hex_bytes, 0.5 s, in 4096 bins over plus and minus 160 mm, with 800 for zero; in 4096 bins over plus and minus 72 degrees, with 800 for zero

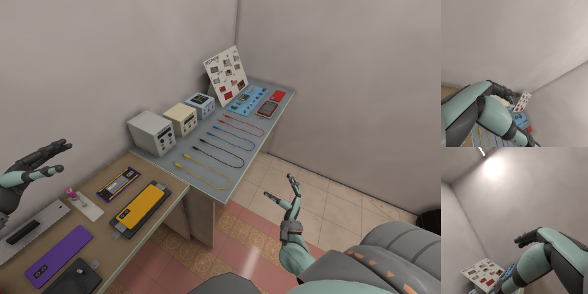R 212 507 332, -53 -8 84, 81 -35 48, 81, tips 13 -10 103, 18 89 104, 3 90 105. L -298 265 230, 81 -17 56, 53 -21 -82, 81, tips 13 10 103, 18 -89 104, 3 -89 105. Base. Head -29 41. Camera 664, 3 71 71, 100 -4 0

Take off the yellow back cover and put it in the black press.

8117ED7FE8008008000008008008008008008008008008008028027E18008008000008008008008008008008008008007FA80C802800800
